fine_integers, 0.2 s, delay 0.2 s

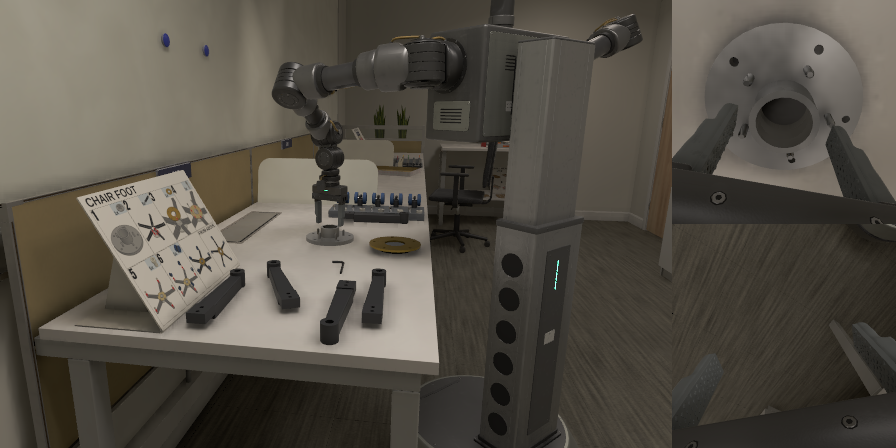R 258 -609 309, 0 0 -100, 0 100 0, 110. L 482 245 64, 0 0 -100, 92 38 0, 76. Base. Camera -790 1123 429, 79 -56 -24, -58 -82 0
25818,-60875,30871,-12,-31413,-26,11000,48242,24486,6430,17441,26119,76,7566,0,0,0

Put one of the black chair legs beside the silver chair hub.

25808,-60836,30906,-16,-31415,-14,11000,43653,33909,7191,22823,21567,-46,5278,1,0,1
